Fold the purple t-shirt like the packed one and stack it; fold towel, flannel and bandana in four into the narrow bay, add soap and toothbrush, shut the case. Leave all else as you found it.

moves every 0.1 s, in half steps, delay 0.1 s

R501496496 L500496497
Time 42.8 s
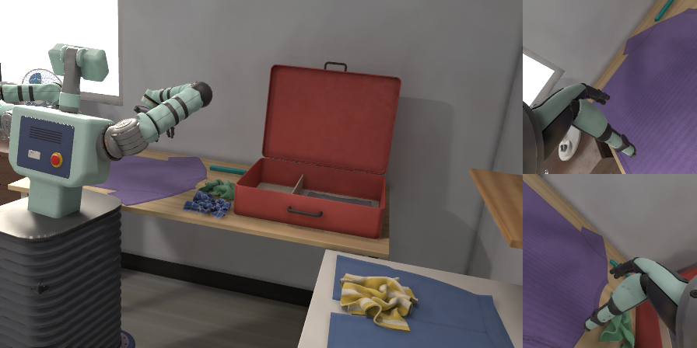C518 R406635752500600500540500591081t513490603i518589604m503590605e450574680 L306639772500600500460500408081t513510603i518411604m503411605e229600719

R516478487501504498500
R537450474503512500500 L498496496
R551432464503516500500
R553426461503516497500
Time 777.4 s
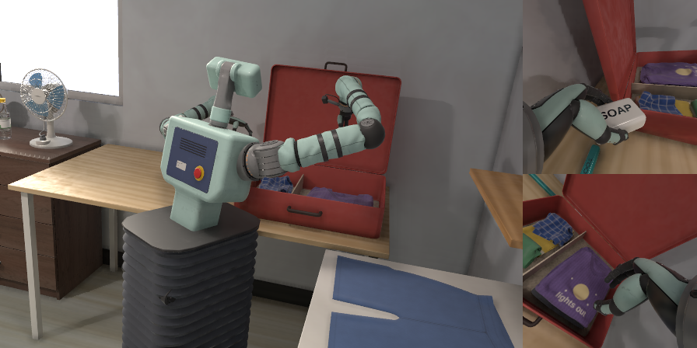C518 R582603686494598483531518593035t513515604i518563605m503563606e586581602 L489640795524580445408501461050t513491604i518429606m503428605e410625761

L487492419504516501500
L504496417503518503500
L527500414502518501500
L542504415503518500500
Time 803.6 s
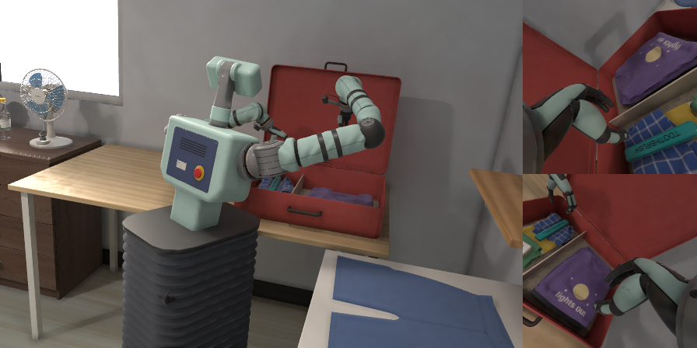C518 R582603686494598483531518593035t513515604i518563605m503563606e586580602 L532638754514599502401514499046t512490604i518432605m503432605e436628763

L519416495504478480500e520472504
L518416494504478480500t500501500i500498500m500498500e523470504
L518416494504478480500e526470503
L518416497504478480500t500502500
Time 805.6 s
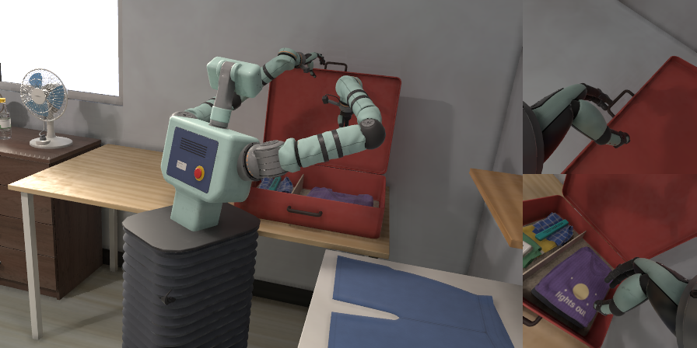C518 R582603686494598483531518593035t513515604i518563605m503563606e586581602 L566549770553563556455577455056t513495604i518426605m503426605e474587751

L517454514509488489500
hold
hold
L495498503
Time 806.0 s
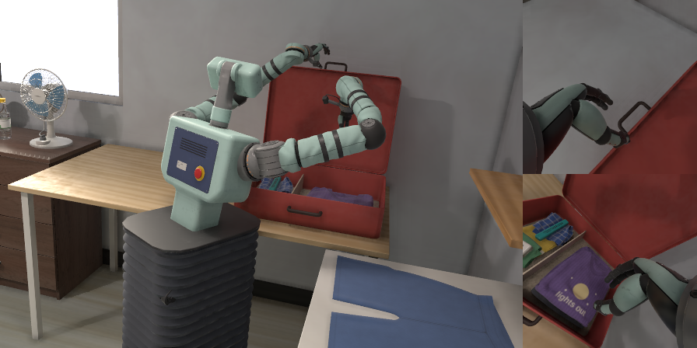C518 R582603686494598483531518593035t513515604i518563605m503563606e586581602 L569542772552558563463582456057t513495604i518426605m503426605e479581744

L496498502
hold
hold
L496498499
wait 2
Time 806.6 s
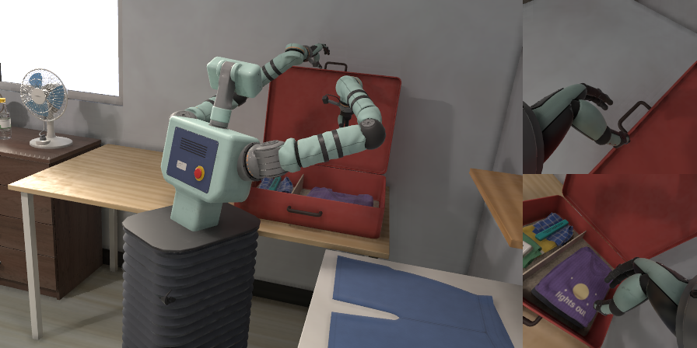C518 R582603686494598483531518593035t513515604i518563605m503563606e586581602 L569542773552557563463582456057t513495604i518426605m503426605e479582745

L502500510501500498500t500497500i500503500m501503500
L509500520504500498500t500495500m501501500
L511500525504500498500t500489500i500507500m500503500
L511500525503500497500t500495500i500505500m500504500
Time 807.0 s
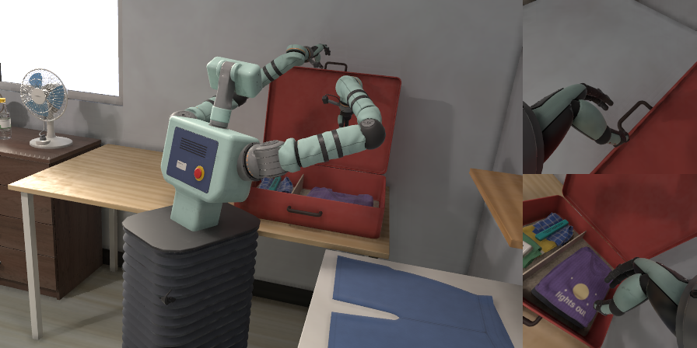C518 R582603686494598483531518593035t513515604i518563605m503563606e586581602 L571542776553556564464583457051t513492604i518429605m504428605e480582744

L511498525504500495500t500496500i500505500m500505500
L511498525505500497500t500497500i500505500m500507500
L511500525i500505500m500505500
L511498525503500497500t500494500i500505500m500506500
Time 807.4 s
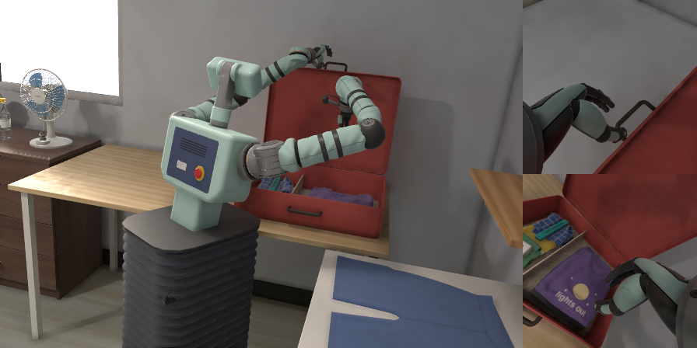C518 R582603686494598483531518593035t513515604i518563605m503563606e586581602 L574543782554553565466585459039t513486604i518435605m504434605e481581743

L511498525504500495500t500496500i500505500m500505500
L509500523504500495500t500496500i500505500m500504500
Lt500497500i500504500m500504500
L497498503t500496500i500503500m500504500
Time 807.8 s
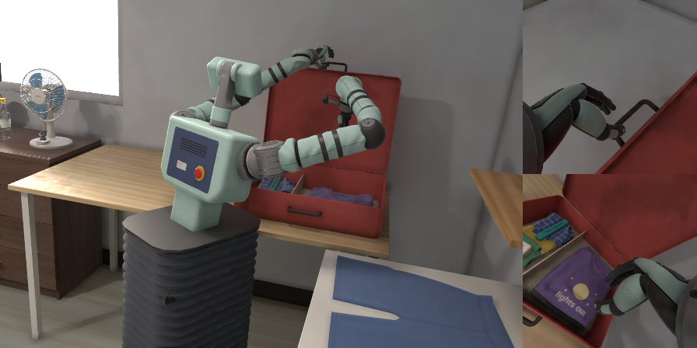C518 R582603686494598483531518593035t513515604i518563605m503563606e586581602 L578543787555551566468586461028t513481604i518441605m504440605e483581741

Lt500499500i500501500m499500500
Lt500494499i500505499m500502500
Lt500499500i500501500
Lt500496500i500502500
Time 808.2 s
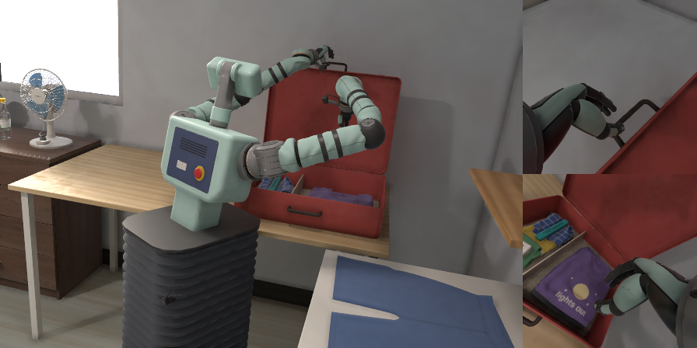C518 R582603686494598483531518593035t513515604i518563605m503563606e586581602 L578543787555550567468586461021t513477604i518445605m503442605e483581741

L497498500t500500501i500499500
L499500504t500497500i500502500m500501500
L501502506t500501500i500499500
L502502504m500501500
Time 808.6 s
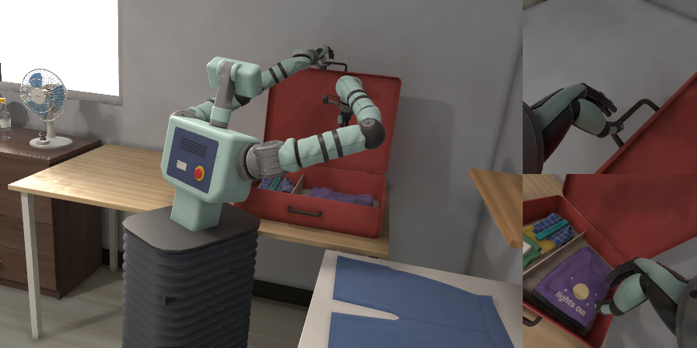C518 R582603686494598483531518593035t513515604i518563605m503563606e586581602 L578543788555550567468586461018t513476605i518446605m504444605e483581740

L503502505
L503502505
L502502504
L501502506t500498500
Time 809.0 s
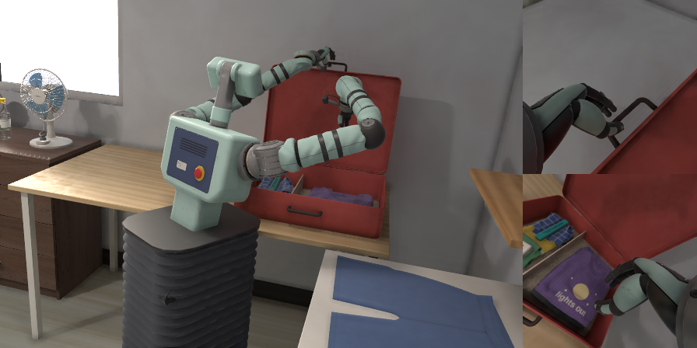C518 R582603686494598483531518593035t513515604i518563605m503563606e586581602 L580544789555550567468586461020t513477604i518444605m504444605e485580739

L502502507t500493499i500503500m500501500
L503502505t500498500i499500500m500500501
L502504504t500495499i500503500m500502500
L501504506t500503500i500500501m500501500
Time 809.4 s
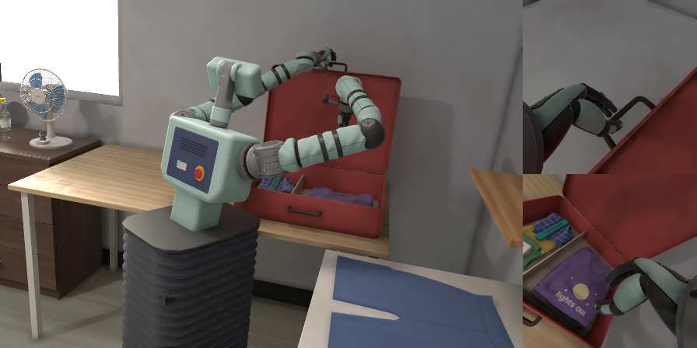C518 R582603686494598483531518593035t513515604i518563605m503563606e586581602 L582545791555550567468586461016t513473604i517446605m504445605e486580737

L502502507
L502502504i500499500
L499500502501500498500
hold
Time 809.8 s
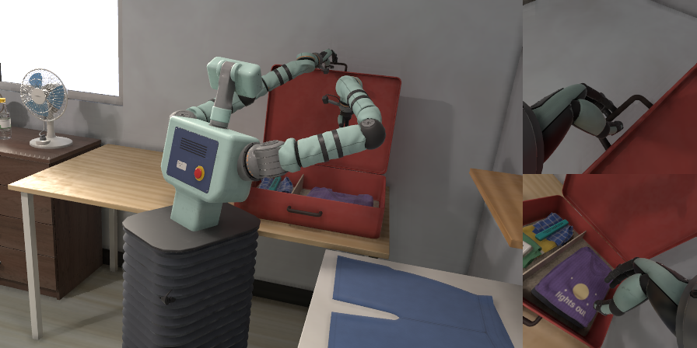C518 R582603686494598483531518593035t513515604i518563605m503563606e586581602 L583546793555550567468586461017t513476604i518446606m504446605e488579734

hold
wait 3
L491500498
hold
hold
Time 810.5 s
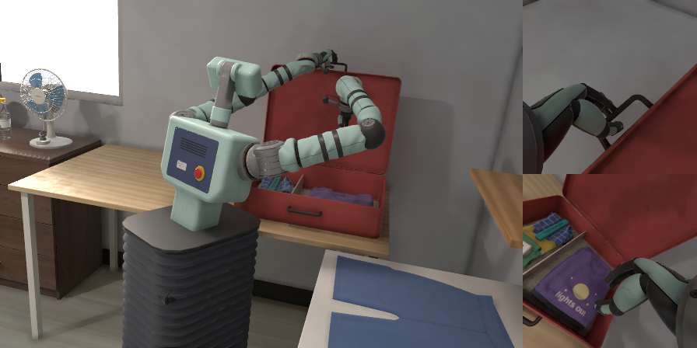C518 R582603686494598483531518593035t513515604i518563605m503563606e586581602 L583547793555550567468587462018t513476604i518445605m504446605e488579735

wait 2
Lt500499500i500501500
Lt501493498i500505498m500503499
Lt500499500i500501500m500501500
Lt500493498i500505499m500503499
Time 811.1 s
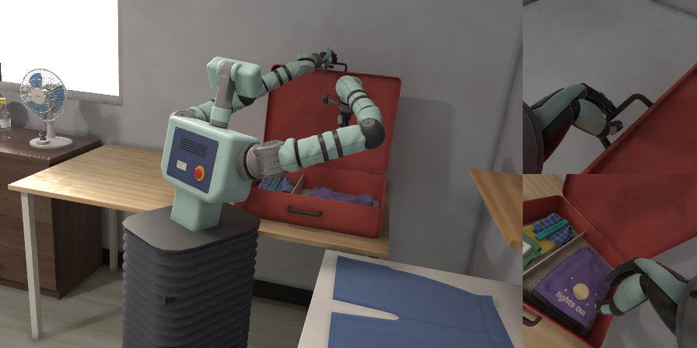C518 R582603686494598483531518593035t513515604i518563605m503563606e586581602 L583547793555550567468587462013t513473603i518448604m504447605e488579735

Lt501488496i500508497m500504498
Lt502484494i499511496m500506498
Lt500507502i500497501m500498501
Lt500502501i500500501m500498501
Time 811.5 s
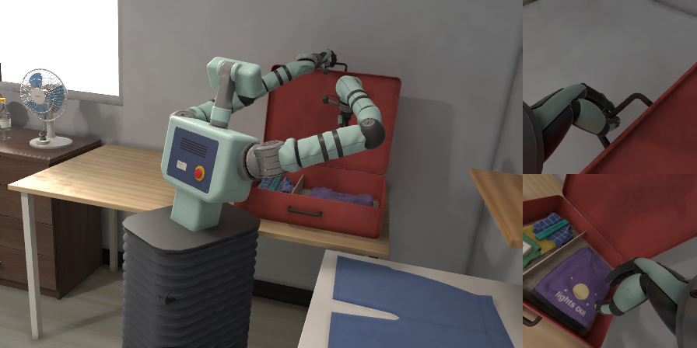C518 R582603686494598483531518593035t513515604i518563605m503563606e586581602 L583547793555550567468587461002t514467602i517452603m504452603e488579735

L492496494t500494499i500505499m500501500
Lt501484494i500511496m500505498
Lt501489496i500508497m500504499
Lt501492498m500503500
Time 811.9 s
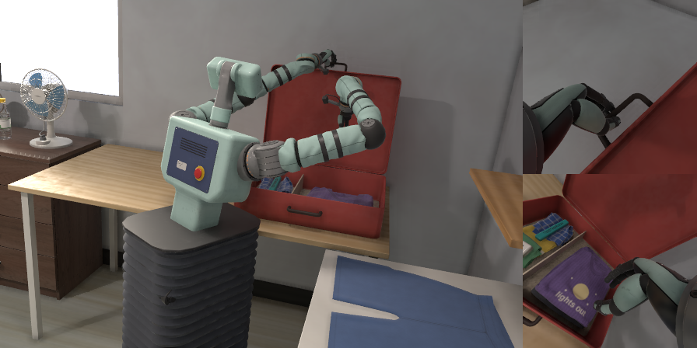C518 R582603686494598483531518593035t513515604i518563605m503563606e586580602 L583547793555550567468587462001t514466602i518452604m504452603e488580736

Lt501491497i499508497m500502500
Lt501490496i499509497
Lt501488495i499510496m500502499
hold
Lt501488495m500502499
L494498495t501487495i500510497
Lm500501500
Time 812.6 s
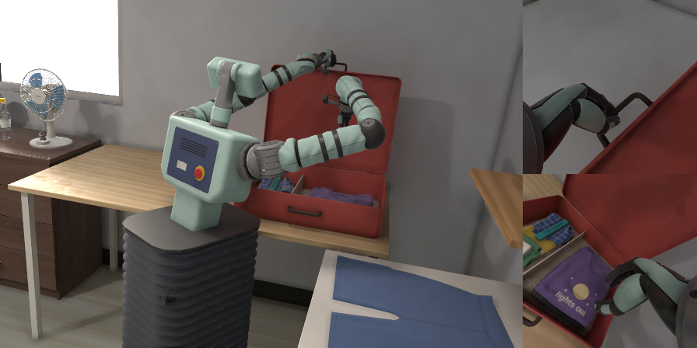C518 R582603686494598483531518593035t513515604i518563605m503563606e586580602 L583547793555550567468587462000t514465602i517454604m504456602e488580736

Li500510496m500501500
Lt501487495i500511495m500501500
hold
Lm500501500
L494496492500502503500t501486494
L494496485
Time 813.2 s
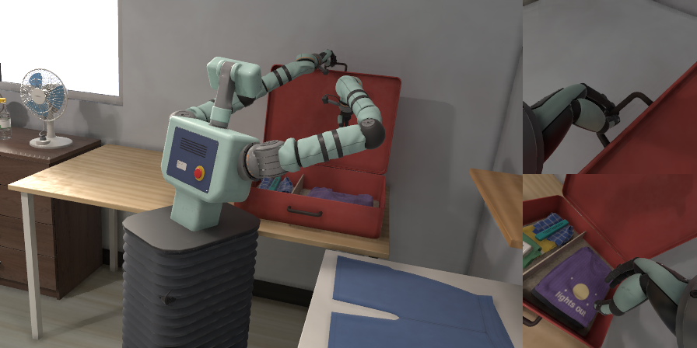C518 R582603686494598483531518593035t513515604i518563605m503563606e586580602 L583547793555550567469587462000t514465602i519455604m504458602e487580736

L494494479
L492494475499500502500
L489494470
L487494466e491502514
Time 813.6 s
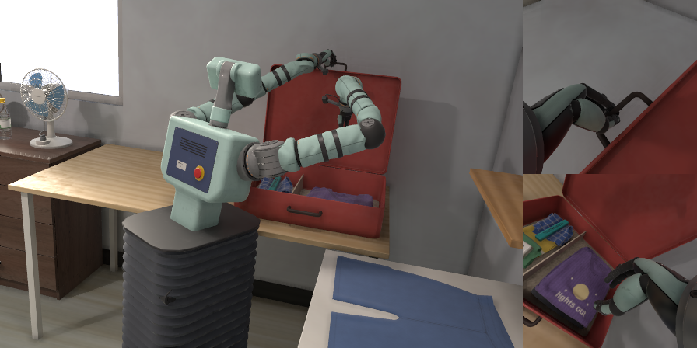C518 R582603686494598483531518593035t513515604i518563605m503563606e586581602 L582547789555551566467586461000t514464602i519455604m504458602e486581737

L488494464499500502500
L488494461
L486492457
L484494453499500502500
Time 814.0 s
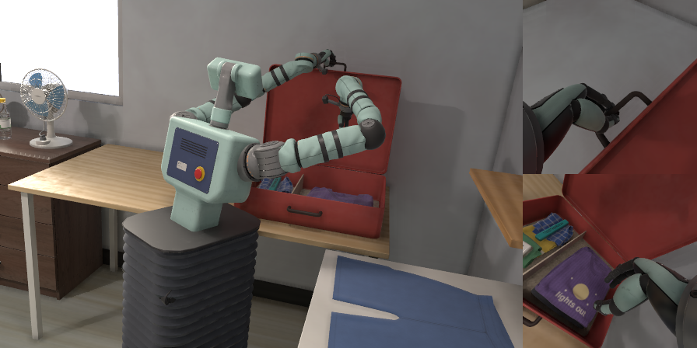C518 R582603686494598483531518593035t513515604i518563605m503563606e586581602 L580546782555551566467586461000t514463602i519456604m504458602e484582740

L483494452
L484494450499500502500
L484496450i498510496m500501500
L482498449497500503500t502487494
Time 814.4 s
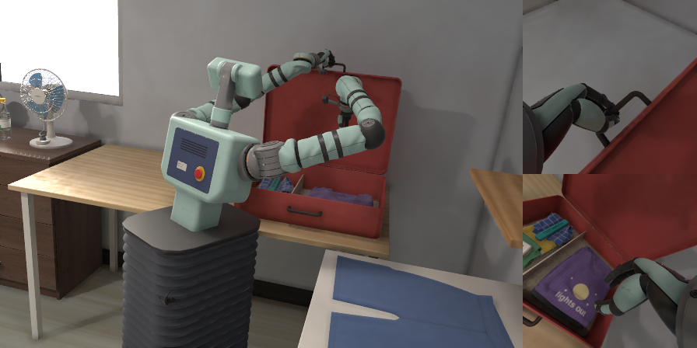C518 R582603686494598483531518593035t513515604i518563605m503563606e586581602 L578546773554552566466585460000t514464602i519456604m504458602e483584742

L484498448
L482500446t502486494
L482500446497500500500e503504497
L482502449
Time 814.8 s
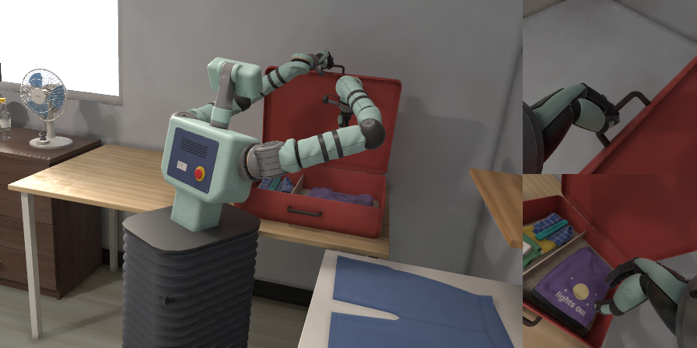C518 R582603686494598483531518593035t513515604i518563605m503563606e586581602 L575548762554553565465584459000t513464602i518457604m504458603e484586742

L481504448497500503500m500501500
L481504448
L482504449
L483506452499500502500t503485493
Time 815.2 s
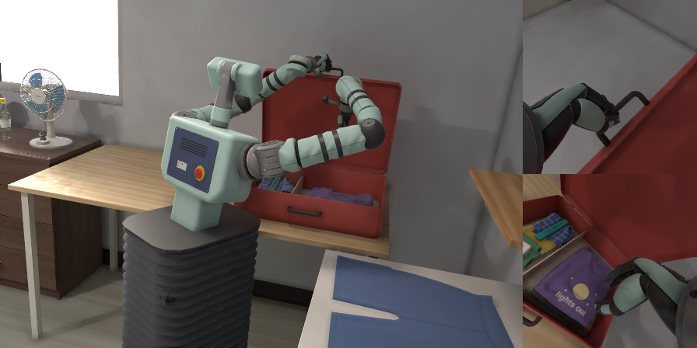C518 R582604686494598483531518593035t513515604i518563605m503563606e586581602 L572550751553555564464583458000t513464603i518457604m504459603e486588741

L483506452
L484506453499498502500i499510496
L485506456
L485506459497500503500
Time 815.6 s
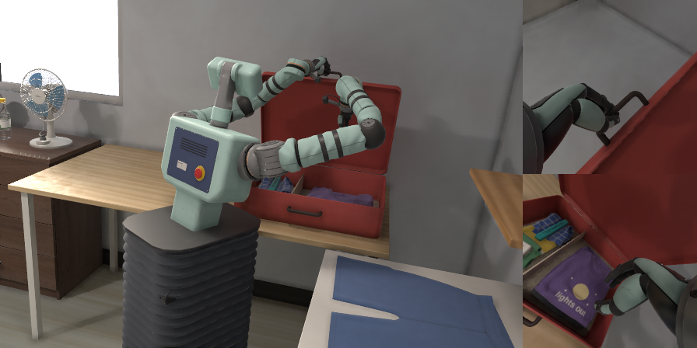C518 R582603686494598483531518593035t513515604i518563605m503563606e586580602 L570553741553556564464583458000t514465603i518457604m504459603e489591739

L486506460e509506489
L485506464
L486504467t502484493m500501499
L489504470497500500500
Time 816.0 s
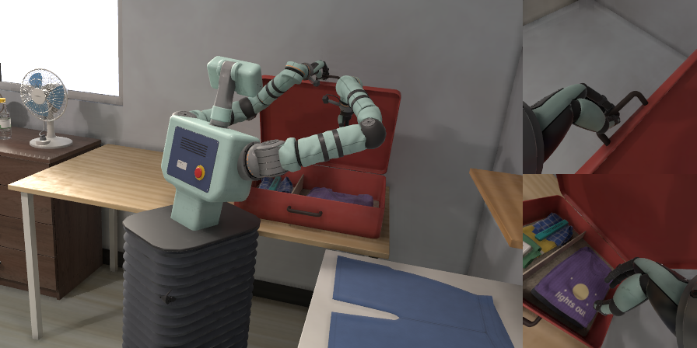C518 R582603686494598483531518593035t513515604i518563605m503563606e586580602 L567556734552557563463582457000t514465603i518457604m504459603e491594737

L489502475
L489500478
L491498482
hold
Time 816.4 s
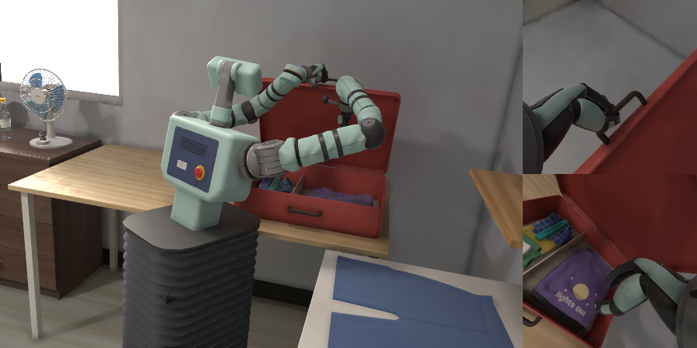C518 R582604686494598483531518593035t513515604i518563605m503563606e586580602 L566558729552558563463582456000t513465603i518458604m503460602e494597734

hold
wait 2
L494492498 B499499500
L496492499 B498499500
L497492500t503483493 B497499500
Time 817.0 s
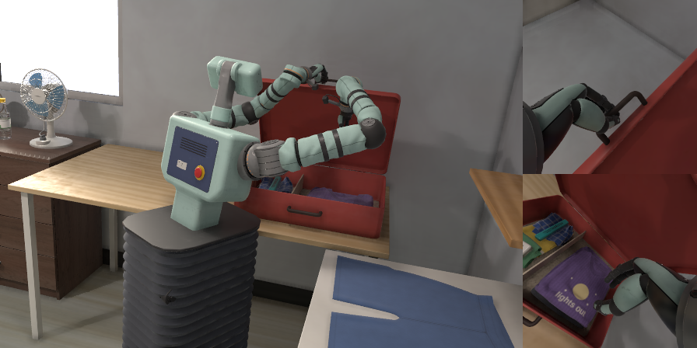C518 R582604686494598483531518593035t513515604i518563605m503563606e586580602 L566559729552558563463582456000t513465603i518458604m503460602e494597734

L496492505 B496498500
L496492507 B495497500
L498492509t503484493 B495496500
L498492509 B494496500
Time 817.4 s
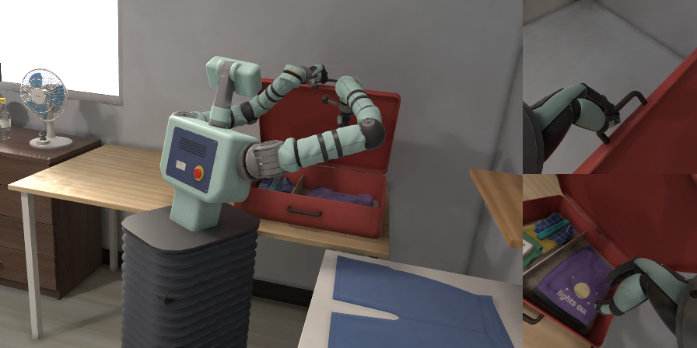C518 R581603684494598483531518593035t513515604i518563605m503563606e585580600 L566559729552558563463582456000t514465603i518457604m503460602e493597733

L500492513t503483493 B492496500
L499492514 B491495500
L500492516t503486495i499508497m500500501 B491494500
L502492517t502485493i499510496m500501500 B491494500
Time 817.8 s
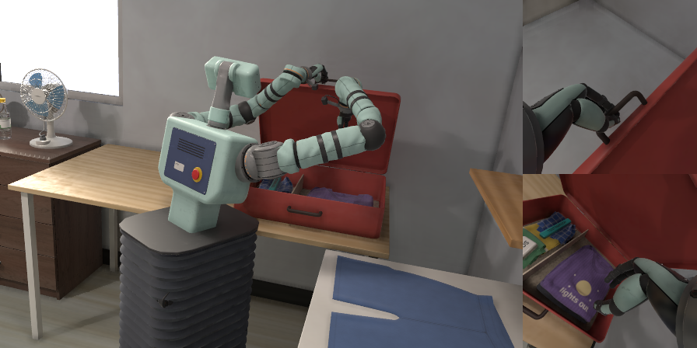C518 R580603681494598483531518593035t513515604i518563605m503563606e585580596 L566559728552558563463582456000t514465603i518457604m503460602e490596731

L502492520t503483492 B490494500
L501492521i498510495 B489494500
L502492523e486486514 B488493500
L502492523e487488513 B487493500
